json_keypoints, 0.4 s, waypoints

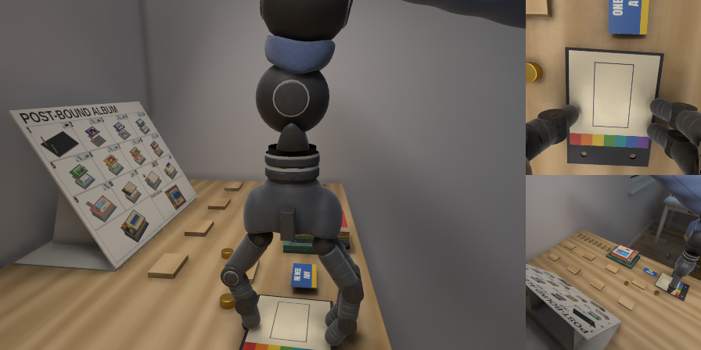R 503 8 23, -1 0 -100, -95 -31 1, 79, tips 0 -51 177, 15 50 178, -15 50 178. Base. Camera 347 365 295, 46 -85 -23, -88 -48 -1
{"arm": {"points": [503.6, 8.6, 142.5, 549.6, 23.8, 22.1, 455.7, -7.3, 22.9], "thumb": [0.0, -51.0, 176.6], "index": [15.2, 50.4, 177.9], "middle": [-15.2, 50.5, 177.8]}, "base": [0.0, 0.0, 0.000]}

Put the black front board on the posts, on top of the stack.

{"arm": {"points": [504.5, 8.3, 152.5, 543.6, 21.3, 32.2, 463.9, -5.0, 32.7], "thumb": [0.0, -42.0, 175.6], "index": [15.2, 44.4, 177.9], "middle": [-15.2, 43.5, 177.8]}}
